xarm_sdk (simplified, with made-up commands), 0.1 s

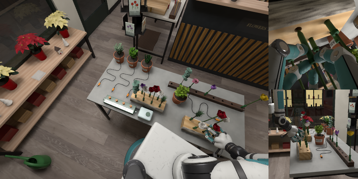R 398 -123 142, 48 53 -70, 48 50 72, 40, tips 0 -28 147, 13 -3 143, 17 23 147, -17 23 147, -11 -3 143. Base. Camera -5 221 994, 39 27 -88, 56 -83 0
arm.set_servo_cartesian([397.5, -122.7, 141.7, 134.1, -0.6, 137.1])
arm.set_gripper_position(217)
arm.move_thumb(0.0, -28.1, 147.0)
arm.move_index(13.1, -2.6, 143.3)
arm.move_middle(16.5, 22.8, 146.6)
arm.move_ring(-16.5, 22.8, 146.6)
arm.move_little(-11.4, -3.1, 143.0)
base.move(0.0, 0.0, 0.0)

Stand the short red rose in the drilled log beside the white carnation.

arm.set_servo_cartesian([399.8, -121.0, 127.9, 134.1, -0.6, 137.0])
arm.move_thumb(0.0, -28.5, 147.0)
arm.move_index(4.3, -1.7, 138.4)
arm.move_middle(16.2, 23.5, 146.7)
arm.move_ring(-16.2, 23.5, 146.7)
arm.move_little(-2.9, -1.9, 138.3)
